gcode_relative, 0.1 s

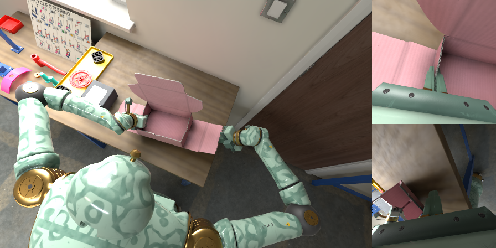R 503 -240 850, -1 57 -82, -35 -77 -53, 0. L 515 124 805, 58 -19 -79, -2 -98 22, 2. Base. Camera 208 -102 1641, 38 2 -93, 30 -95 10

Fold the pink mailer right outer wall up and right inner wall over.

T1 G91 G1 X0.4 Y1.9 Z1.4 A0.3 B-0.2 C0.0 S0.0
T2 G91 G1 X0.0 Y-1.0 Z0.1 A2.2 B-0.1 C0.0 S0.3
